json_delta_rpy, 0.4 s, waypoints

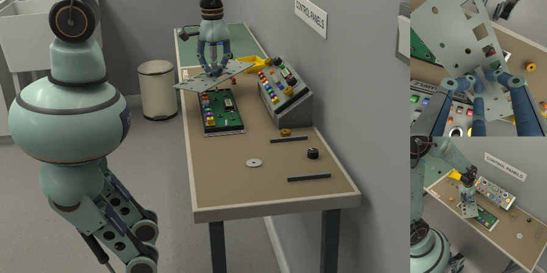R 338 -8 94, -2 0 -100, 14 99 0, 5, tips 0 -5 146, 15 12 146, -6 3 145. Base. Camera 231 -1361 542, 4 90 -43, 99 -8 -7

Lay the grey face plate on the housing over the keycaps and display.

{"arm": {"position": {"x": 2.1, "y": -63.2, "z": -8.8}, "rotation": {"roll": 0.3, "pitch": 0.4, "yaw": 28.7}, "grip": 0.10, "thumb": {"thumb_x": 0.0, "thumb_y": 19.1, "thumb_z": -12.3}, "index": {"index_x": -25.5, "index_y": -17.0, "index_z": -17.5}, "middle": {"middle_x": 24.1, "middle_y": -13.6, "middle_z": -19.5}}}
